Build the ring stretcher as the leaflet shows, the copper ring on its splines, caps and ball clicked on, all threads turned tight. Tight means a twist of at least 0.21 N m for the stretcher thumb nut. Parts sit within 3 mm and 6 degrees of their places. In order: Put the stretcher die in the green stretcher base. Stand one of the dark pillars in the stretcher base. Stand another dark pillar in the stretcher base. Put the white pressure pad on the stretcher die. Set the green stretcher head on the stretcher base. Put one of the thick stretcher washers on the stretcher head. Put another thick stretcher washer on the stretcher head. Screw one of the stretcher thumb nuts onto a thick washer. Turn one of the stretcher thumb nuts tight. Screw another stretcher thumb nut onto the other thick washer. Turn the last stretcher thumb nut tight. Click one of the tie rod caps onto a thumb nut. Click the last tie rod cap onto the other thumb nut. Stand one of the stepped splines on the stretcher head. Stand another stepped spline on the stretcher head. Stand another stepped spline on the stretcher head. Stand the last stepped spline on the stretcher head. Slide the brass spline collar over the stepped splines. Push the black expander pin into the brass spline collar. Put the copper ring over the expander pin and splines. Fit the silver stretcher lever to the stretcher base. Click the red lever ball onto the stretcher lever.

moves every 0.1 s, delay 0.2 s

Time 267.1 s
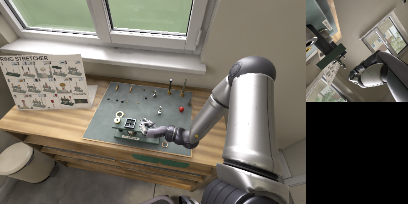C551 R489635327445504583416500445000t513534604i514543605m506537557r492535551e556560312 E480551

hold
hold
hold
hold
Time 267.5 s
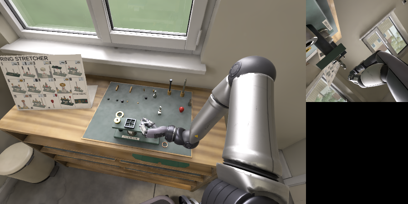C551 R489635327445504583416500445000t513534604i514543605m506537557r492535551e556560312 E480551

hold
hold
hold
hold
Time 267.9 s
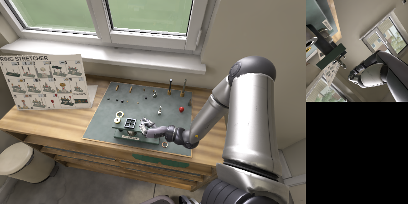C551 R489635327445504583416500445000t513534604i514543605m506537557r492535551e556560312 E480551

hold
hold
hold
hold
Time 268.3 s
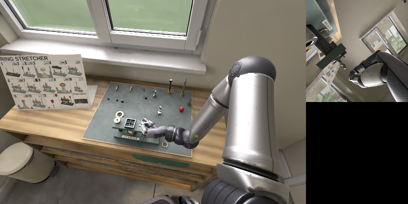C551 R489635327445504583416500445000t513534604i514543605m506537557r492535551e556560312 E480551

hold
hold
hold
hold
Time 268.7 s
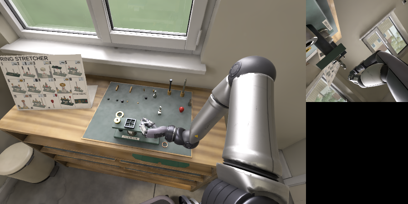C551 R489635327445504583416500445000t513534604i514543605m506537557r492535551e556560312 E480551

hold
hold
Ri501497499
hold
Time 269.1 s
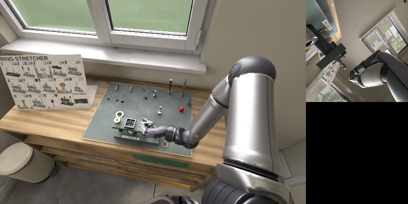C551 R489635327445504583416500445000t513534604i514543605m506537557r492535551e556560312 E480551

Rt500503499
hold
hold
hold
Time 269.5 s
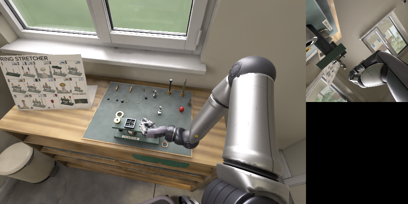C551 R489635327445504583416500445000t513534604i515543605m506537557r492535551e556560312 E480551

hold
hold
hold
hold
